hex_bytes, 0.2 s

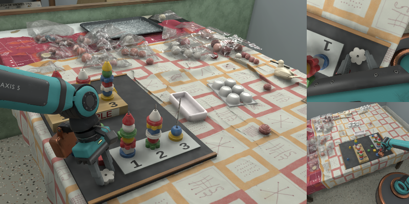R -91 612 617, 31 94 -14, -41 0 -91, 42. Camera 636, 3 52 85, 100 -7 0

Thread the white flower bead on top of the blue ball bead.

84B7EE74B800800800B23
